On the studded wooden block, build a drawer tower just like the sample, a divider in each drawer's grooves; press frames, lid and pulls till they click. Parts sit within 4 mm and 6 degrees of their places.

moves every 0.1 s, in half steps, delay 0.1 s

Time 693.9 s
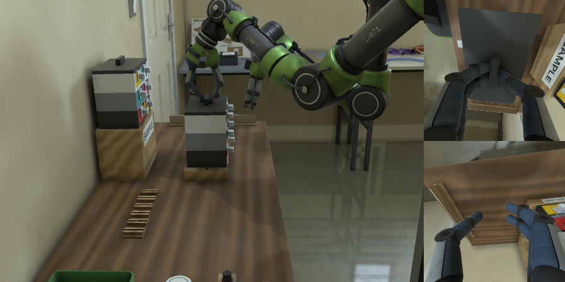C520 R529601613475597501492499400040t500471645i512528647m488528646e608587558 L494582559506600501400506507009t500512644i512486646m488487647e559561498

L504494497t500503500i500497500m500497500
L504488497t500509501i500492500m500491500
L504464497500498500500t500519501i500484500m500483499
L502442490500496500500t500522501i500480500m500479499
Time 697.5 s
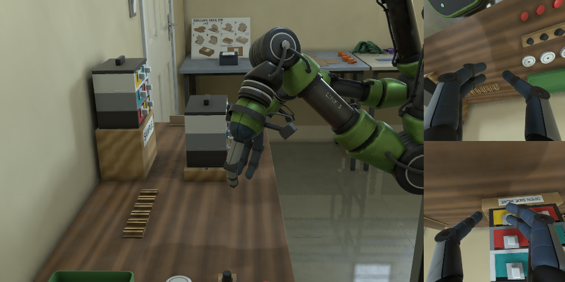C520 R524616575438578504494500400040t500471645i512528647m488528646e643580560 L511590442485598511455503411028t500523645i512478646m488478646e595587448

L521524361499460506500
L521526361499460506500
L521526363499460506500
L520528369497462507500
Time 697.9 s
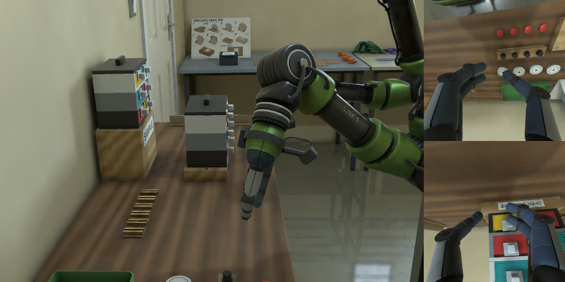C520 R524619575436577504494500400040t500471645i512528647m488528646e645579560 L514594420479598508476502403029t500523645i512478646m488478646e599587447

L518536392497466505500
L513542417497472505500
L508534450498480502500
hold
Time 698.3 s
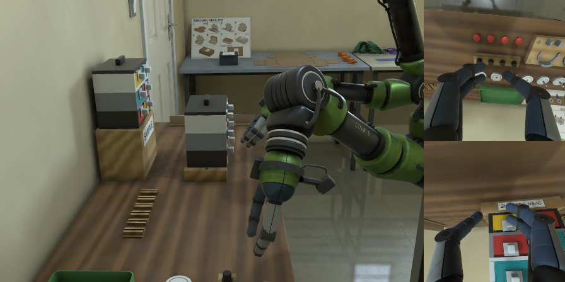C520 R524619575436577504494500400040t500471645i512528647m488528646e645579560 L516600403476597503493502400029t500523645i512478646m488478646e600587447

hold
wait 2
L502500500
R500498500
R494498501
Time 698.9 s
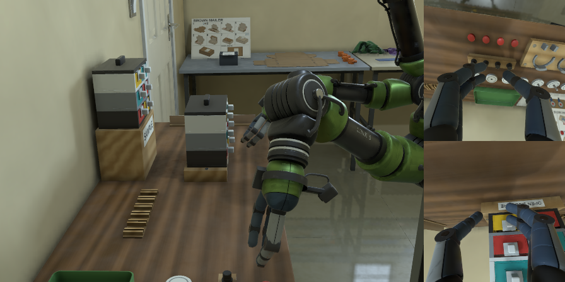C520 R524619575436577504494500400040t500471645i512528647m488528646e645579560 L516601401475597502497501400029t500523645i512478646m488478646e601587447

R486498500
R480498501498500500500
R478498499
R482498501
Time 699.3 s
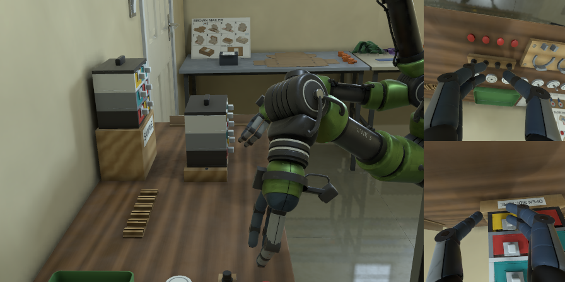C520 R522618575436577504494500400040t500471645i512528647m488528646e643580560 L516601401475597502497501400029t500523645i512478646m488478646e601587447

R488498500
R492498501
R494498501
hold
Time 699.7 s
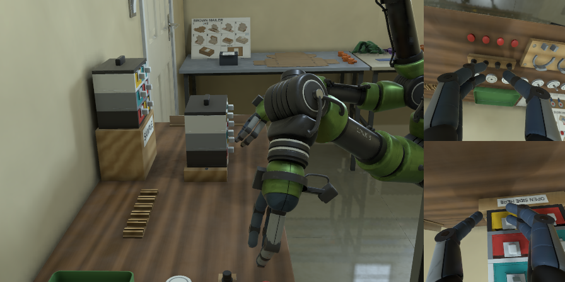C520 R520618575436577503494500400040t500471645i512528647m488528646e641581559 L516601401475597502497501400029t500523645i512478646m488478646e601587447

R500500500
R508500499
R520498499
R536496498
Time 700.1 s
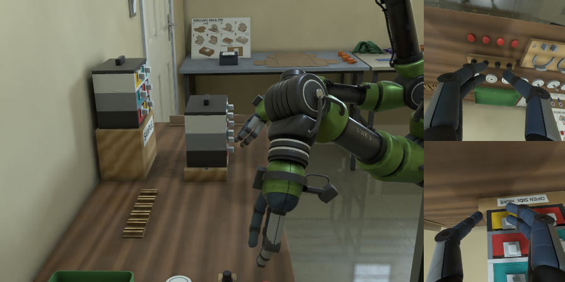C520 R520618575436577503494500400040t500471645i512528647m488528646e640581559 L516601401475597502497501400029t500523645i512478646m488478646e601587447

R552488498
R566472498
R572452497
R568428496
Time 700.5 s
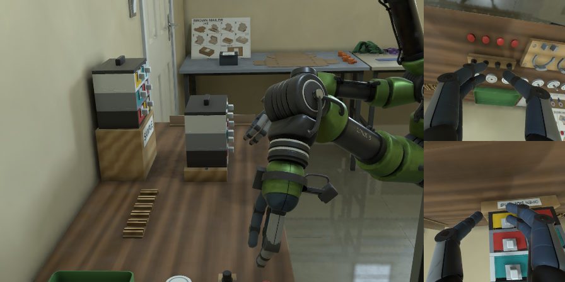C520 R528616574436577503494500400040t500471645i512528647m488528646e647578560 L516601401475597502497501400029t500523645i512478646m488478646e601587447

R556416497
R538432498
hold
hold
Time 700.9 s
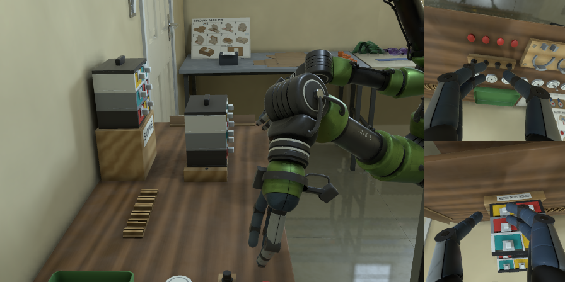C520 R536604574436576503494500400040t500471645i512528647m488528646e656574562 L516601401475597502497501400029t500523645i512478646m488478646e601587447

R504494499
hold
hold
hold
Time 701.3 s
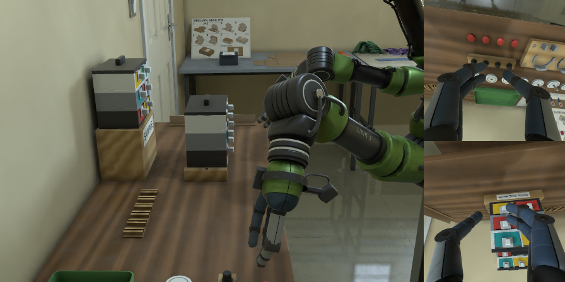C520 R537603574436577503494500400040t500471645i512528647m488528646e657573563 L516601401475597502497501400029t500523645i512478646m488478646e601587447

hold
hold
hold
hold
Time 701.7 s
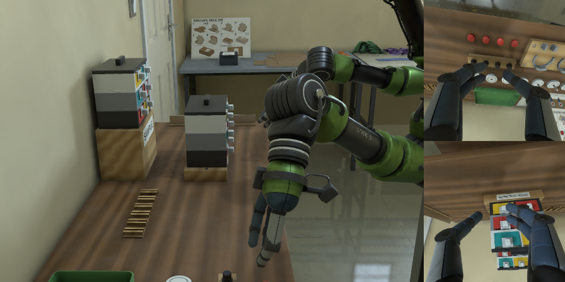C520 R537603574436577503494500400040t500471645i512528647m488528646e657573563 L516601401475597502497501400029t500523645i512478646m488478646e601587447

hold
hold
hold
hold
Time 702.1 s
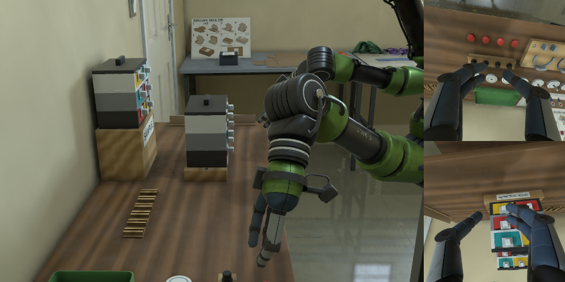C520 R537603574436577503494500400040t500471645i512528647m488528646e657573563 L516601401475597502497501400029t500523645i512478646m488478646e601587447

done
